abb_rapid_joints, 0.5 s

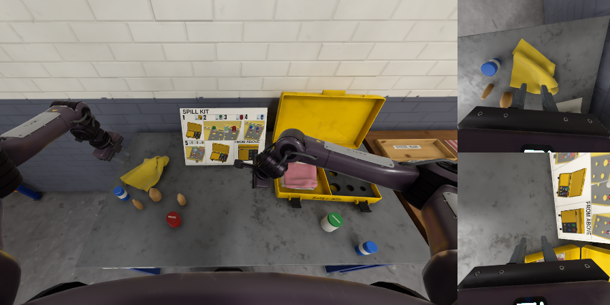R joints 63 41 -83 107 -66 -36 56, 485 -95 198, 35 13 -93, 94 -7 34, 29. L joints 77 47 -98 43 -64 12 -14, 596 463 174, 14 -10 -98, 96 -22 16, 29. Torso joints 943. Base. Head 0 52. Camera 133 2 797, 62 0 -79, 0 -100 0
T_ROB_R: MoveAbsJ [63.2,41.1,-82.8,106.9,-65.6,-36.0,56.3], vmax, fine, tool0;
T_ROB_R: g_MoveTo 29.4;
T_ROB_L: MoveAbsJ [77.1,47.3,-97.7,43.1,-63.6,12.5,-14.2], vmax, fine, tool0;
T_ROB_L: g_MoveTo 28.5;
Set_torso [943.2];
Set_base [0.0,0.0,0.0];
Set_head [0.0,51.5];

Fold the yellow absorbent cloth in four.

T_ROB_R: MoveAbsJ [63.2,41.2,-82.8,106.9,-65.6,-36.0,56.3], vmax, fine, tool0;
T_ROB_L: MoveAbsJ [81.3,44.2,-105.7,36.9,-65.3,14.7,-30.9], vmax, fine, tool0;
Set_base [0.0,-0.2,0.0];
